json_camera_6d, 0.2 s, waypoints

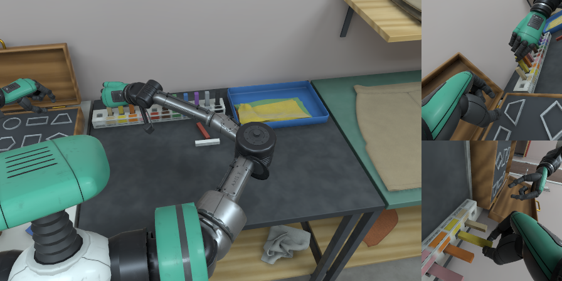R -305 -143 1089, -19 -25 95, -97 17 -15, 3, tips 17 33 125, 16 57 127, 7 44 67, -10 41 60, -22 41 55. L -503 -111 1034, 29 35 89, -56 82 -15, 12, tips 15 -28 125, 16 -67 126, 6 -43 74, -10 -40 66, -22 -39 59. Base. Camera 1593, 1 -70 -72
{"right": {"position": [-0.305, -0.143, 1.089], "rotation": [0.124, 0.954, 0.273, -0.974, 0.170, -0.149], "gripper": 0.003, "thumb": [0.017, 0.033, 0.125], "index": [0.016, 0.057, 0.127], "middle": [0.007, 0.044, 0.067], "ring": [-0.010, 0.041, 0.060], "little": [-0.022, 0.041, 0.055]}, "left": {"position": [-0.503, -0.111, 1.034], "rotation": [0.780, 0.453, -0.432, -0.556, 0.818, -0.145], "gripper": 0.012, "thumb": [0.015, -0.028, 0.125], "index": [0.016, -0.067, 0.126], "middle": [0.006, -0.043, 0.074], "ring": [-0.010, -0.040, 0.066], "little": [-0.022, -0.039, 0.059]}, "base": [0.000, 0.000, 0.000]}

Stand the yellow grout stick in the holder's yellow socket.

{"right": {"position": [-0.305, -0.140, 1.092], "rotation": [0.110, 0.956, 0.271, -0.977, 0.154, -0.147], "gripper": 0.000, "thumb": [0.017, 0.041, 0.123], "index": [0.017, 0.049, 0.124], "middle": [0.007, 0.044, 0.067], "ring": [-0.010, 0.042, 0.060], "little": [-0.021, 0.041, 0.054]}, "left": {"position": [-0.502, -0.111, 1.033], "rotation": [0.775, 0.465, -0.427, -0.565, 0.814, -0.139], "gripper": 0.013, "thumb": [0.015, -0.027, 0.125], "index": [0.016, -0.067, 0.126], "middle": [0.006, -0.043, 0.074], "ring": [-0.010, -0.040, 0.065], "little": [-0.021, -0.039, 0.059]}, "base": [0.000, 0.000, 0.000]}
